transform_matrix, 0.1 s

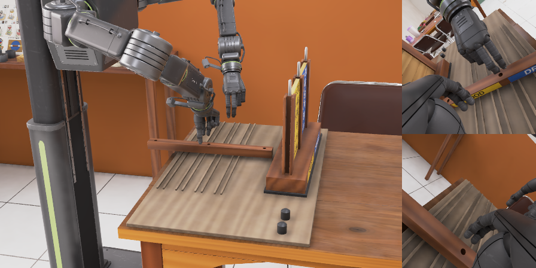R 365 -1 844, -1 -1 -100, -4 100 -1, 50, tips 13 8 105, 20 70 106, 5 71 105, -9 34 56, -18 33 50. L 413 131 879, -1 0 -100, -37 93 0, 46, tips 12 -10 105, 20 -68 105, 5 -69 105, -8 -34 56, -18 -33 50. Base. Camera 828 -1475 1479, -28 88 -38, 96 29 -3
right matrix: -0.999 -0.038 -0.007 0.365 -0.038 0.999 -0.008 -0.001 0.008 -0.008 -1.000 0.844; gripper: 0.050; thumb: 0.013 0.008 0.105; index: 0.020 0.070 0.106; middle: 0.005 0.071 0.105; ring: -0.009 0.034 0.056; little: -0.018 0.033 0.050
left matrix: -0.930 -0.369 -0.008 0.413 -0.369 0.930 -0.003 0.131 0.008 0.000 -1.000 0.879; gripper: 0.046; thumb: 0.012 -0.010 0.105; index: 0.020 -0.068 0.105; middle: 0.005 -0.069 0.105; ring: -0.008 -0.034 0.056; little: -0.018 -0.033 0.050
base: 0.000 0.000 0.000

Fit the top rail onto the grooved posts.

right matrix: -0.999 -0.035 -0.001 0.373 -0.035 0.999 -0.001 0.024 0.001 -0.001 -1.000 0.831; little: -0.017 0.033 0.050
left matrix: -0.823 -0.568 -0.004 0.443 -0.568 0.823 0.003 0.158 0.002 0.005 -1.000 0.881; thumb: 0.012 -0.009 0.105; index: 0.020 -0.069 0.105; middle: 0.005 -0.068 0.105; ring: -0.008 -0.034 0.055; little: -0.018 -0.033 0.049
